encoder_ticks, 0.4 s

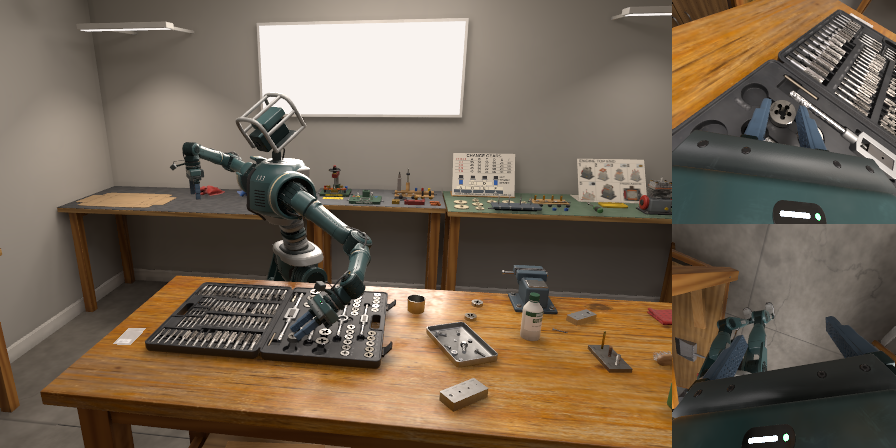R joints 136 88 -111 126 107 -109 41, 301 -368 241, 0 1 -100, 0 -100 -1, 110. L joints -47 47 63 71 -64 65 -75, 245 703 50, 83 -10 -55, -11 -99 1, 36. Torso joints 453. Base. Camera 708 1869 756, -43 -85 -29, -89 45 -1
3600,3050,785,3484,3267,806,2512,110,1512,2587,2765,2853,1318,2782,1198,36,453,0,0,2048

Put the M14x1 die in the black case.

3600,3051,785,3484,3267,806,2512,110,1501,2586,2774,2868,1314,2778,1213,26,453,0,0,2048
